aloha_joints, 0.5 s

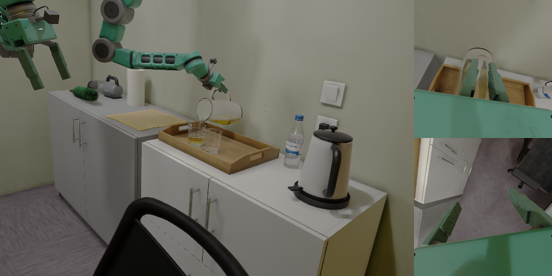R joints -14 27 14 81 139 148 -104, 543 -25 359, 6 33 -94, 92 -39 -8, 104. L joints 62 -46 16 123 107 76 47, -1 601 241, -41 73 -54, 87 49 0, 21. Torso joints 608. Base. Camera 1405 133 499, -91 26 -31, 25 97 7
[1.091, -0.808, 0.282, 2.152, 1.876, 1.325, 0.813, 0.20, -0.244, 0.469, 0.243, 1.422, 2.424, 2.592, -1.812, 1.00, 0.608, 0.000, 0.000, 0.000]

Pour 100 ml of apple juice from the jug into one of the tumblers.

[1.172, -0.784, 0.322, 2.152, 2.000, 1.346, 0.661, 0.00, -0.245, 0.469, 0.242, 1.422, 2.426, 2.589, -1.810, 1.00, 0.608, 0.000, 0.000, 0.000]
